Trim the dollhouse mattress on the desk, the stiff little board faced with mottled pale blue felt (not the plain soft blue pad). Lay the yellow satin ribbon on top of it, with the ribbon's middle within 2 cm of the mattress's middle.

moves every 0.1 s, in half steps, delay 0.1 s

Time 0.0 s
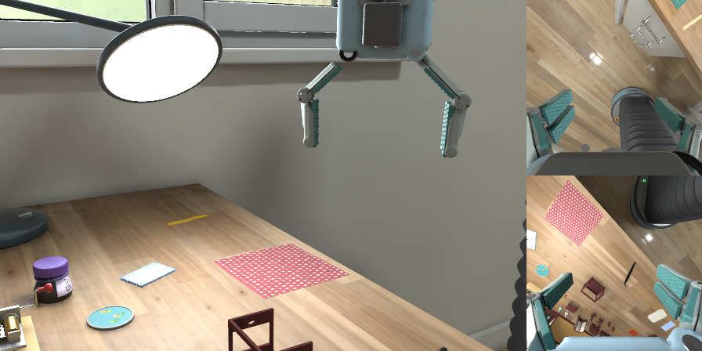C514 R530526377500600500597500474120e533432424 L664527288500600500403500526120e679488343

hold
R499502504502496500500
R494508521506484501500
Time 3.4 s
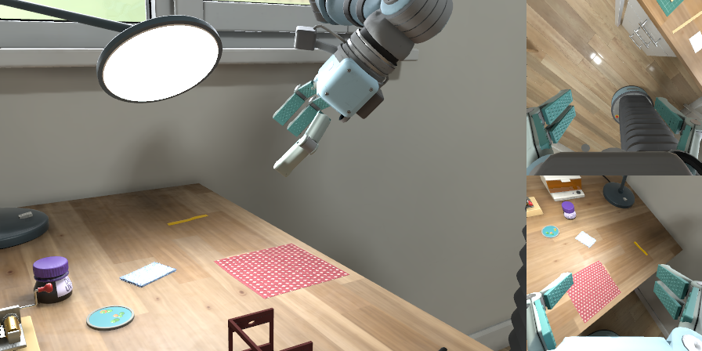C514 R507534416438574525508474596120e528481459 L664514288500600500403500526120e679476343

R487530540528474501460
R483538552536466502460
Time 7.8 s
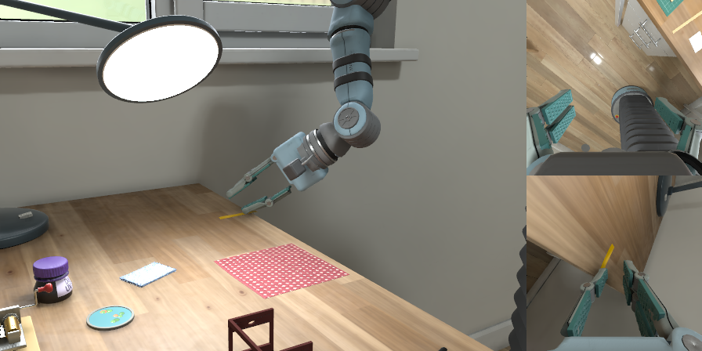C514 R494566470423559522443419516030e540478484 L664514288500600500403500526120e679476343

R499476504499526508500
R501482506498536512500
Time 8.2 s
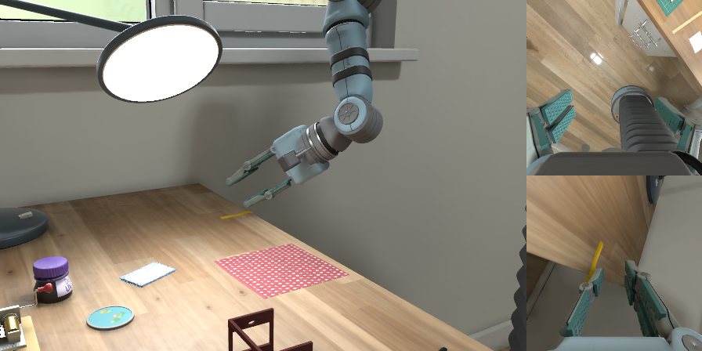C514 R494562470424556534451417526035e539478482 L664514288500600500403500526120e679476343

R526508501501542504500
R534524492500540498500
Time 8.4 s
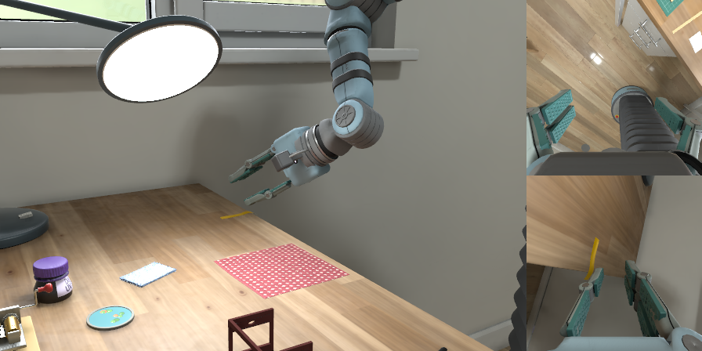C514 R496562471431554548459416534035e541486480 L664514288500600500403500526120e679476343

R539538485501538494500
R531540483501524492500
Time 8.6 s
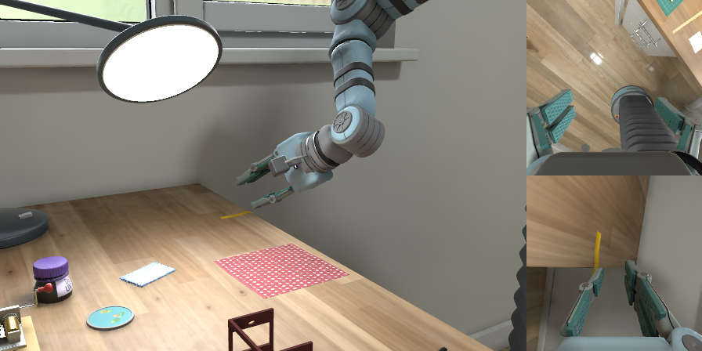C514 R500565470440554558463416540035e545495478 L664514288500600500403500526120e679476343

R519536485501512494500
R510522492
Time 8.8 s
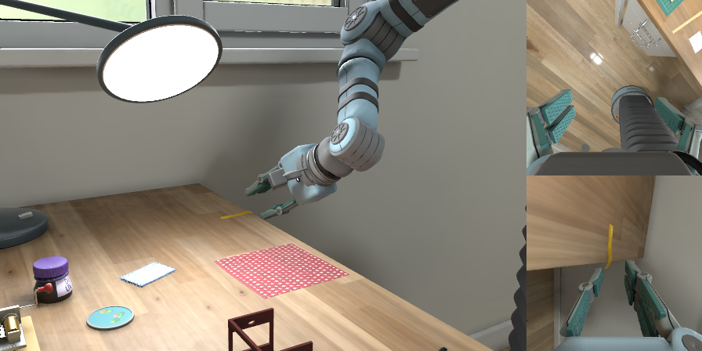C514 R503569468446555563464417542035e549501476 L664514288500600500403500526120e679476343

hold
hold
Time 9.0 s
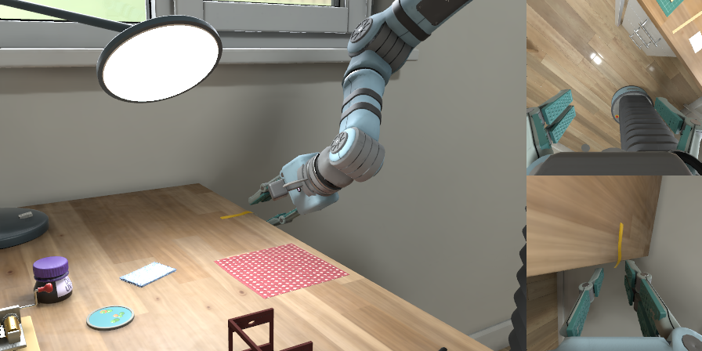C514 R504571467447555564464417542035e550502475 L664514288500600500403500526120e679476343

hold
R493506507500500500507
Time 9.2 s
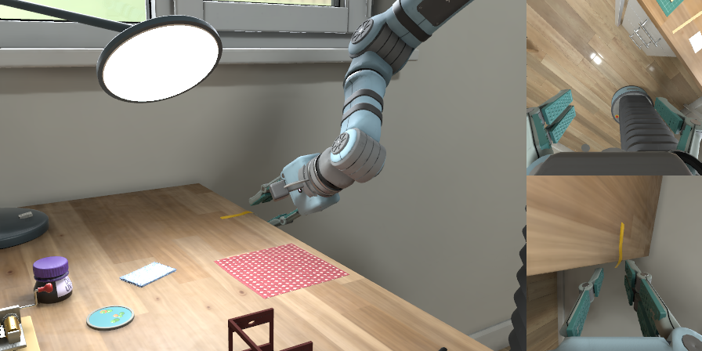C514 R504571467447556564464417543035e550502476 L664514288500600500403500526120e679476343

R485514516
R480514521
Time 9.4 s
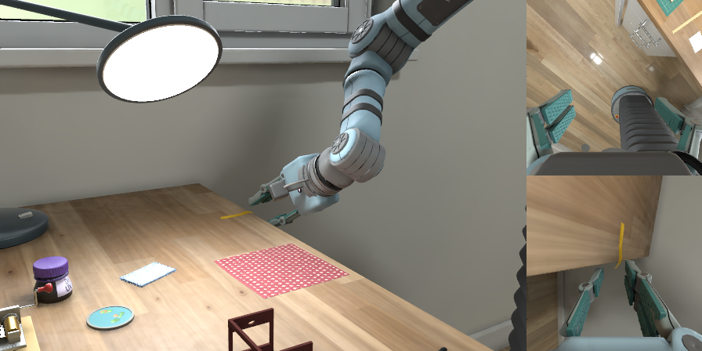C514 R503572468447556564464417542041e550502475 L664514288500600500403500526120e679476343

R480510523
R482504519
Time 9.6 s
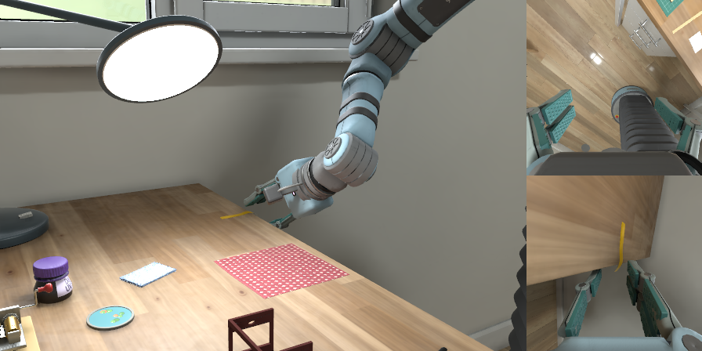C514 R500573470447555564464417542042e549502475 L664514288500600500403500526120e679476343

R485500516498498500483
R492488511
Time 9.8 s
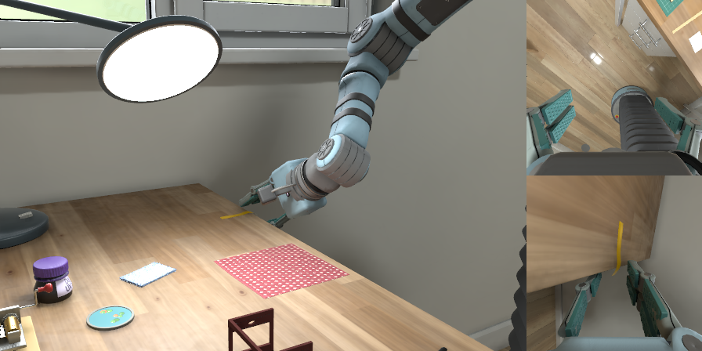C514 R499574472447556564464417543042e548501476 L664514288500600500403500526120e679476343

R499478506
R502484500
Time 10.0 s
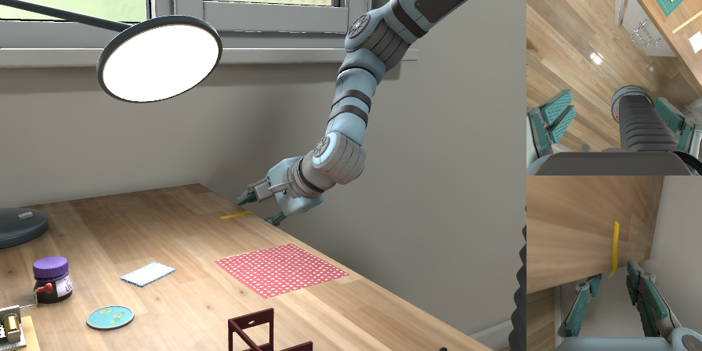C514 R498572473446556563464417543042e547497477 L664514288500600500403500526120e679476343

R502494500
hold
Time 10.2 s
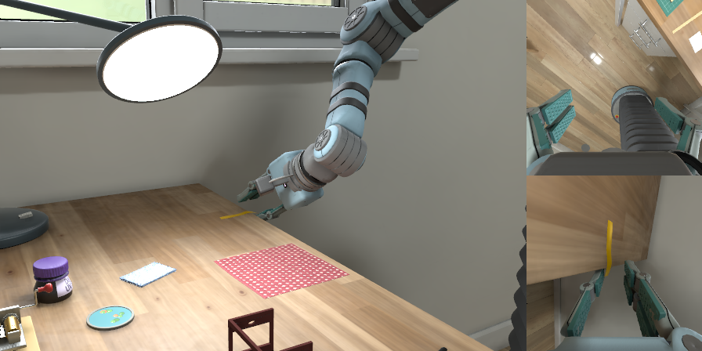C514 R498571473446556563464417543025e546497477 L664514288500600500403500526120e679476343

R500498500502502500475
hold
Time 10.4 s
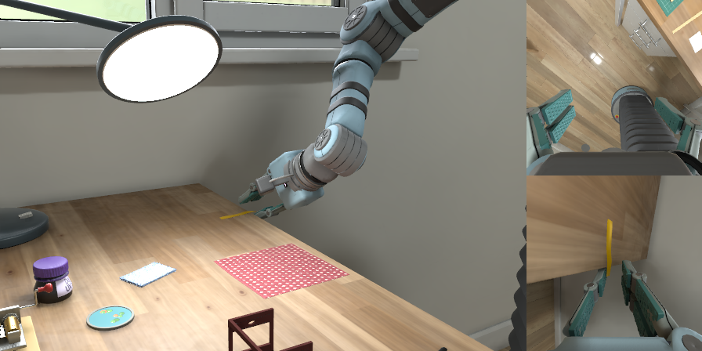C514 R498571473446556563464417543023e546497477 L664514288500600500403500526120e679476343

R500500500500500500500
hold
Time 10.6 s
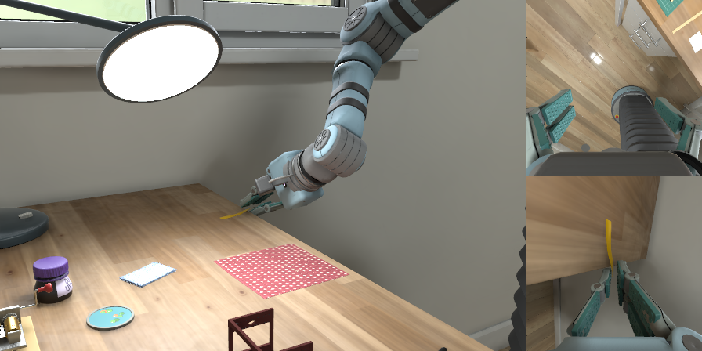C514 R498571473447556564464417543001e546497477 L664514288500600500403500526120e679476343

R500498500
R500486498
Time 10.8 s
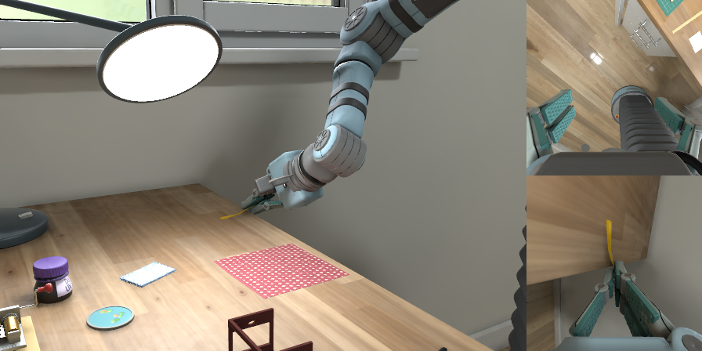C514 R498571473447556563464417543001e546497477 L664514288500600500403500526120e679476343

R501470494
R500450490
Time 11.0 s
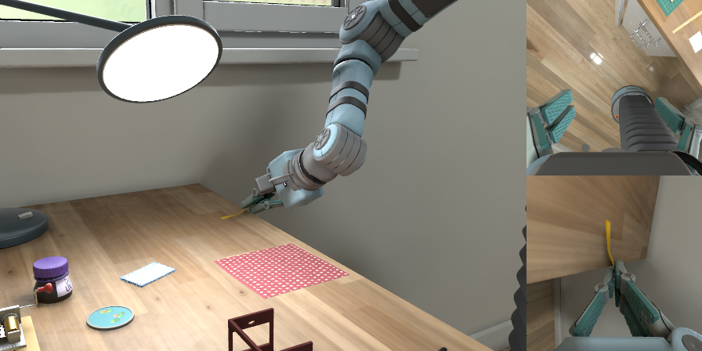C514 R498569473446556563464417543001e544494477 L664514288500600500403500526120e679476343

R500436488
R498434487
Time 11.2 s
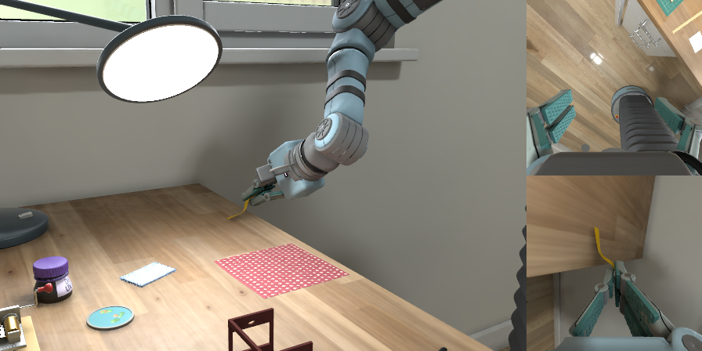C514 R498563472446556563464417543001e538485476 L664514288500600500403500526120e679476343

R500442490
R501464494
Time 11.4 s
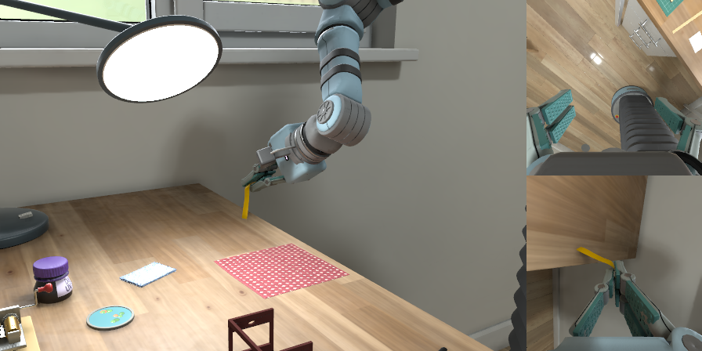C514 R498556471446556563464417543001e531475471 L664514288500600500403500526120e679476343

hold
hold
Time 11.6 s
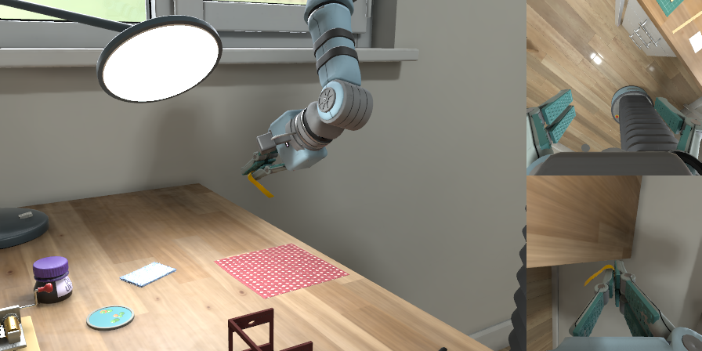C514 R498554470446556563464417543001e529472469 L664514288500600500403500526120e679476343

hold
hold
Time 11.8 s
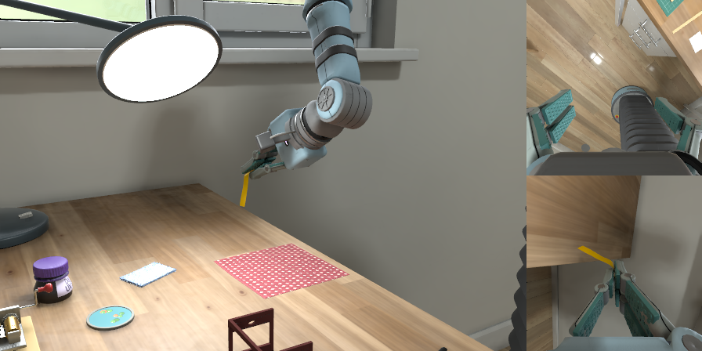C514 R498554470447556563464417543001e529472469 L664514288500600500403500526120e679476343

hold
hold
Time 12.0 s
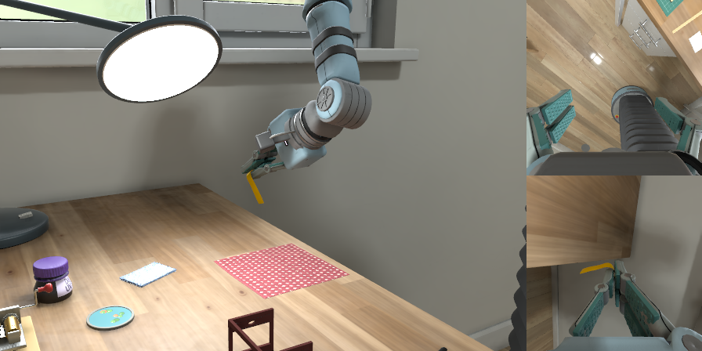C514 R498554470447556563464417543001e529472469 L664514288500600500403500526120e679476343

hold
hold
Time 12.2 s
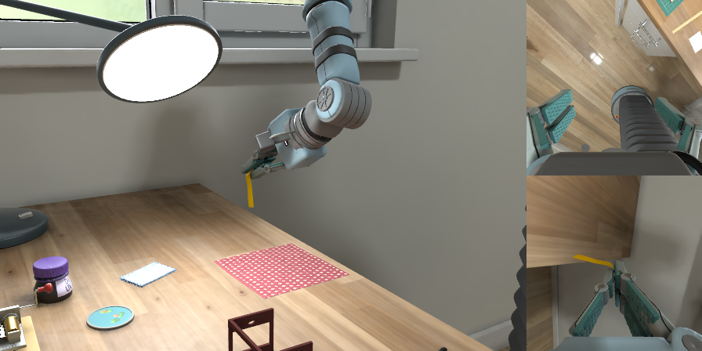C514 R498554470447556564464417543001e529472469 L664514288500600500403500526120e679476343

hold
hold
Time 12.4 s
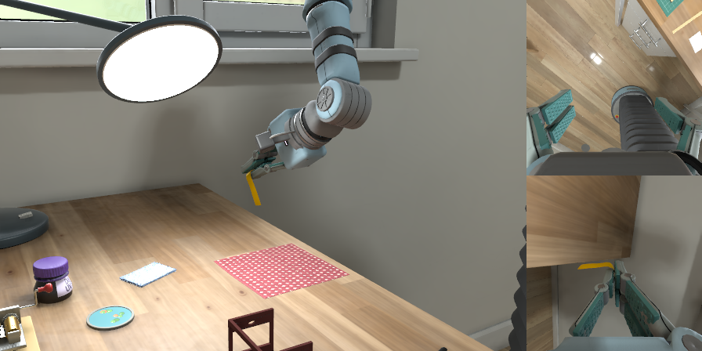C514 R498554470447556564464417543001e529472469 L664514288500600500403500526120e679476343

hold
hold
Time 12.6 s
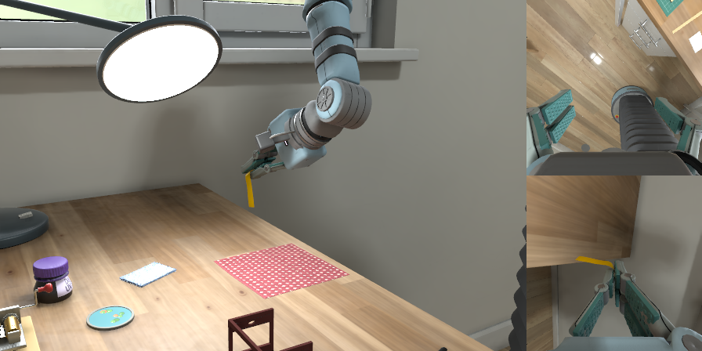C514 R498554470447556564464417543001e529472469 L664514288500600500403500526120e679476343

hold
hold
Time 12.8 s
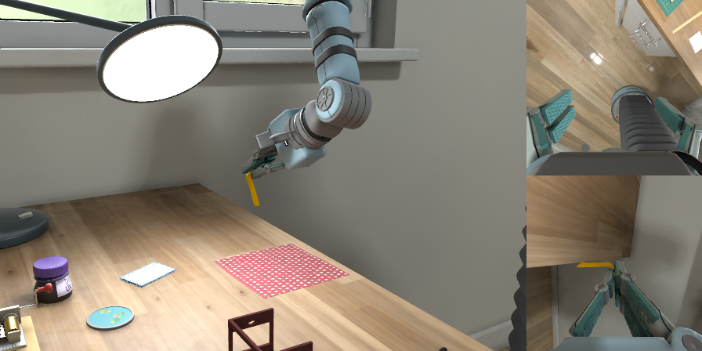C514 R498554470447556564464417543001e529472469 L664514288500600500403500526120e679476343

hold
hold
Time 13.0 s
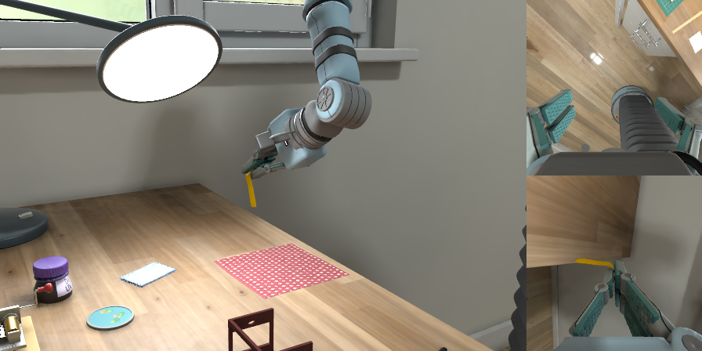C514 R498554470447556564464417543001e529472469 L664514288500600500403500526120e679476343

hold
hold
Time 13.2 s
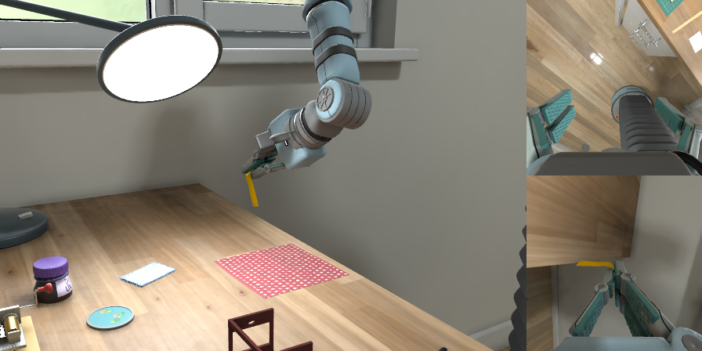C514 R498554470447556564464417543001e529472469 L664514288500600500403500526120e679476343

hold
hold
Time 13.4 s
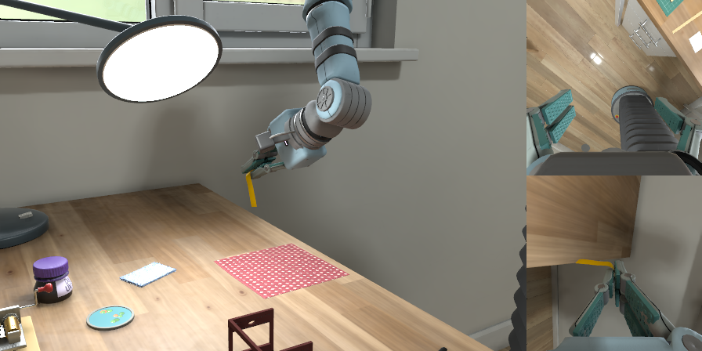C514 R498554470447556564464417543001e529472469 L664514288500600500403500526120e679476343

hold
hold
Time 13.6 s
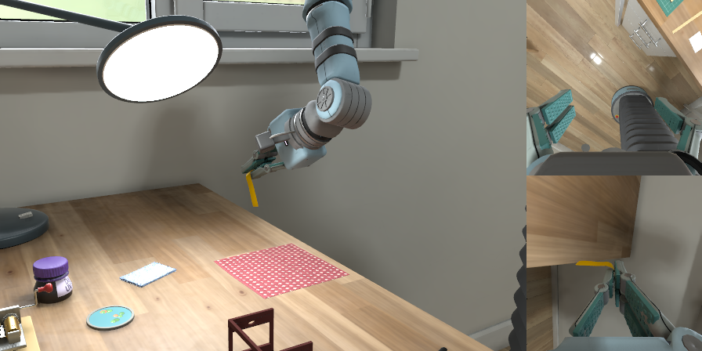C514 R498554470447556564464417543001e529472469 L664514288500600500403500526120e679476343

R487500481495498505500
R471500458492498511500
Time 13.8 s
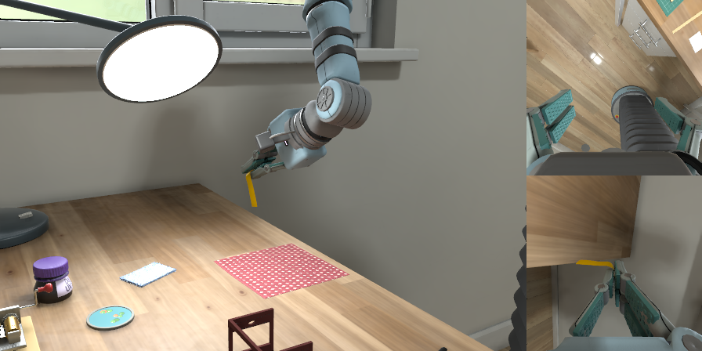C514 R498554470446556563464417543001e530473469 L664514288500600500403500526120e679476343

R459500442489498514500
R450502428485500518500
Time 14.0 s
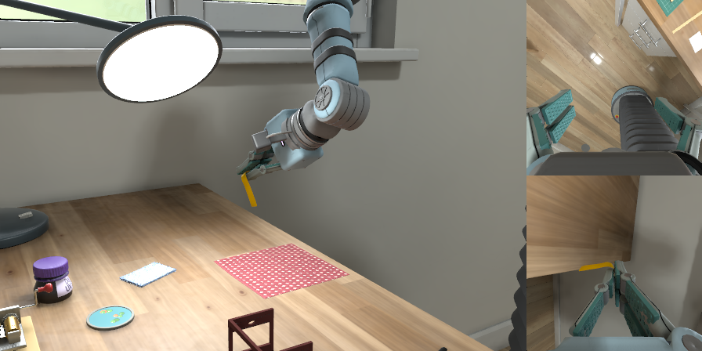C514 R494554465444556561467417545001e532479470 L664514288500600500403500526120e679476343

R443502419482502519500
R441502408482506519500
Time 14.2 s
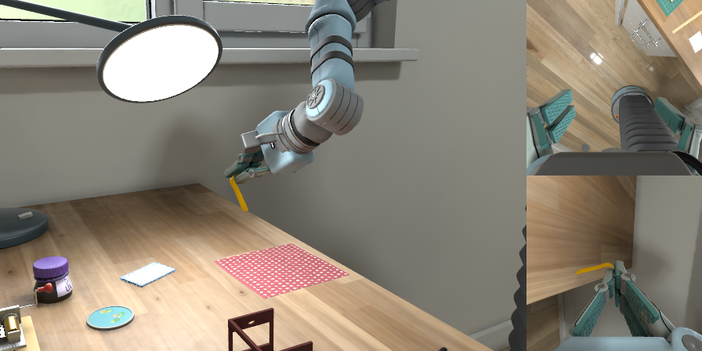C514 R489554457441556559473418550001e535488468 L664514288500600500403500526120e679476343

R444502405485508516500
R446502401486508512500
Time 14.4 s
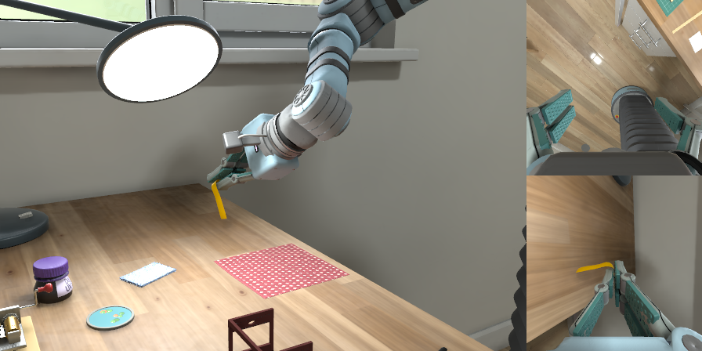C514 R483554447440556558480420556001e538497461 L664514288500600500403500526120e679476343

R453502398487508506500
R456502393487506502500
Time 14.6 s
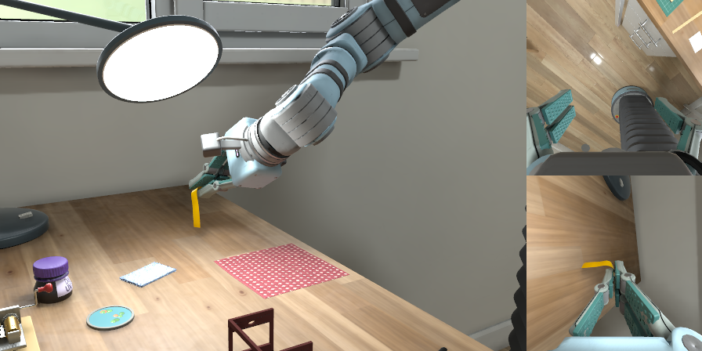C514 R477554437441557558484422560001e540504450 L664514288500600500403500526120e679476343

R464500392490502498500
R470500391491498492500
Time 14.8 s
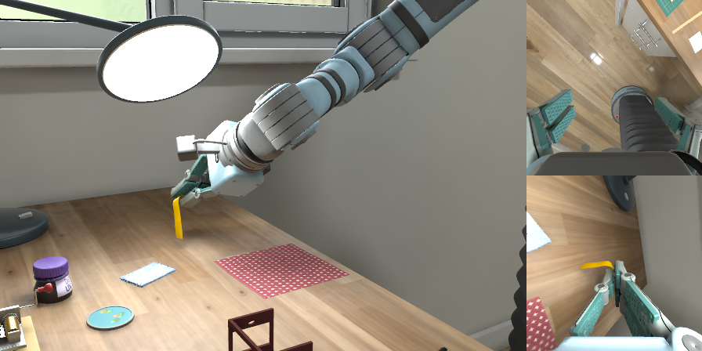C514 R473555429443559558485424563001e540506443 L664514288500600500403500526120e679476343

R477496388492492488500
R482496391495486485500
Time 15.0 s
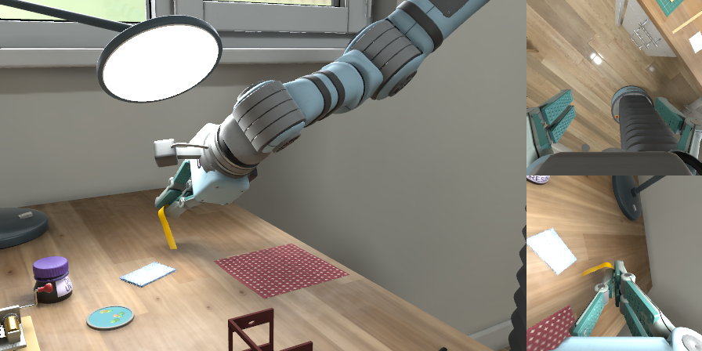C514 R470555415446563556482427565001e541504422 L664514288500600500403500526120e679476343

R490504407495482485500
R496516432494482487500
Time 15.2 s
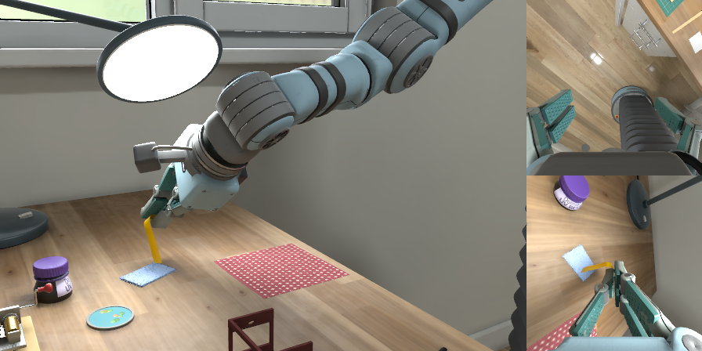C514 R468554404448567553475429565001e542499410 L664514288500600500403500526120e679476343

R497534483495488491500
R497550530
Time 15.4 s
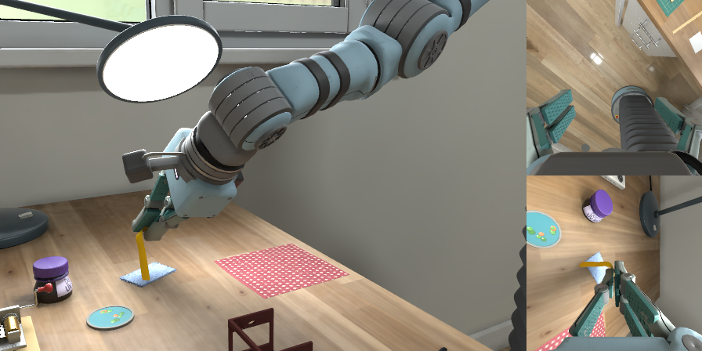C514 R468557398448570549468431565001e542496406 L664514288500600500403500526120e679476343

R497548552
R497538550
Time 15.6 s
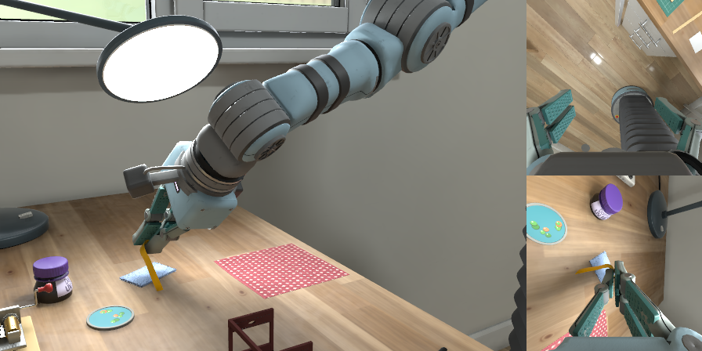C514 R468561402448571548467431565001e542497408 L664514288500600500403500526120e679476343

R499524538
R499512526
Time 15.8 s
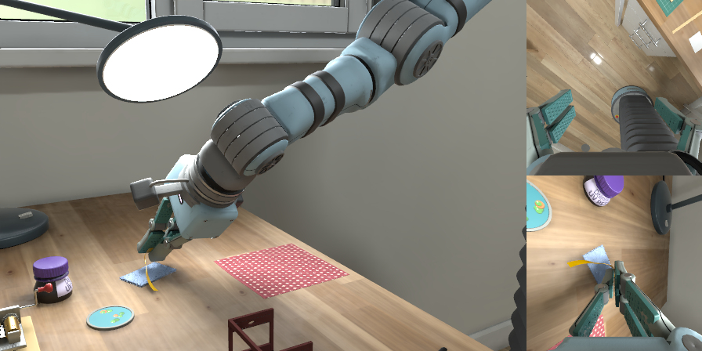C514 R468566408448571548467432565001e542502415 L664514288500600500403500526120e679476343

R502506514
hold
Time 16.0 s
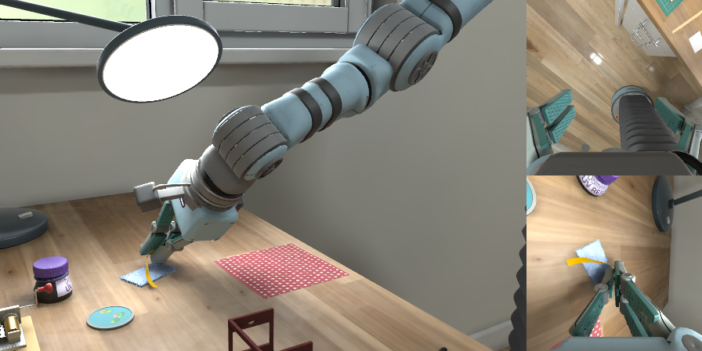C514 R468567410448571548466432565001e542502416 L664514288500600500403500526120e679476343

hold
hold
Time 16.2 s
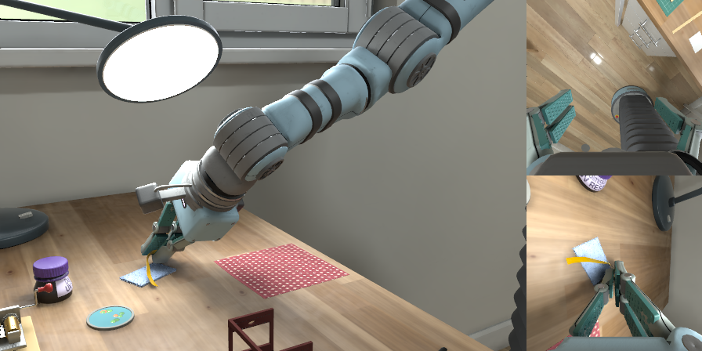C514 R468567411448571548466432565001e542503417 L664514288500600500403500526120e679476343

R497492506500500500517
R496486510
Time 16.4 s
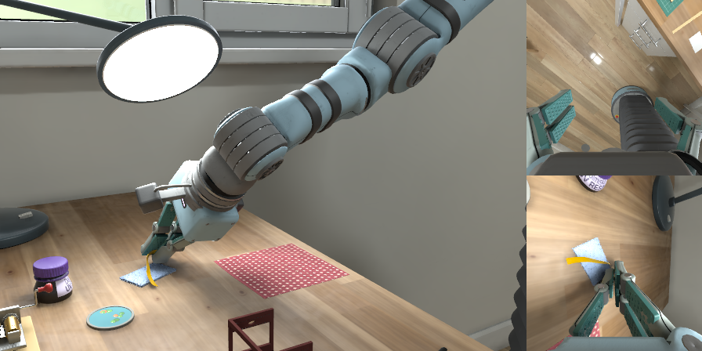C514 R468567411448571548466432565001e542503417 L664514288500600500403500526120e679476343

R505482505
R521478498500500500540
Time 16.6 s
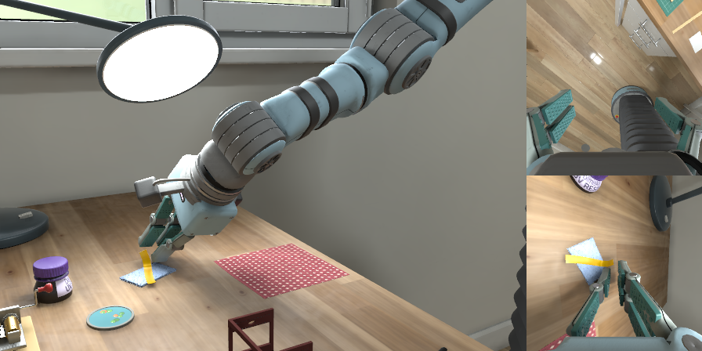C514 R468565412448571547466432565018e541504421 L664514288500600500403500526120e679476343

R534466492500500500540
R545452486500500500535
